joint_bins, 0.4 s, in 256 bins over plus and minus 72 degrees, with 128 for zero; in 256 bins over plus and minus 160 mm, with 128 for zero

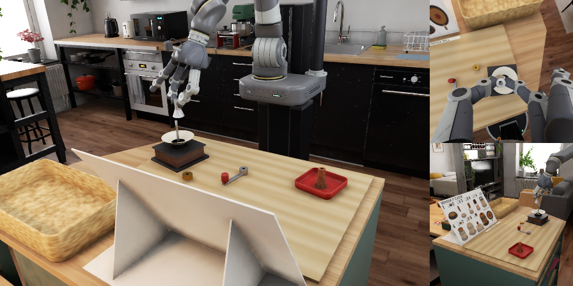R joints -9 6 -5 117 -31 40 116, 604 -18 222, 41 -18 -89, -31 -95 5, 12, tips 0 -20 175, 30 108 170, 0 15 177, -30 94 177. Torso joints 786. Base. Camera 1361 702 534, -72 -56 -41, -59 80 -6

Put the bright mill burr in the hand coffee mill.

130 128 126 132 128 124 131 1 128 128 128 128 128 128 128 128 128 128 128 128 128 128 128 128
